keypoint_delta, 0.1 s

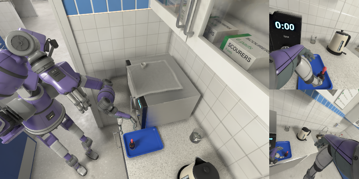R -217 401 329, 0 100 0, 86 0 -51, 96, tips 15 -12 123, 21 106 124, 4 106 125, -13 107 122. L -41 818 415, 23 72 -66, -95 1 -32, 69, tips 15 -5 124, 21 -89 125, 4 -89 125, -12 -89 122. Camera 1857, 0 73 68, 100 0 0

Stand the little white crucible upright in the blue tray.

R500500500 L500448508483506507495506498t500501500i500499500m500499500r500499500
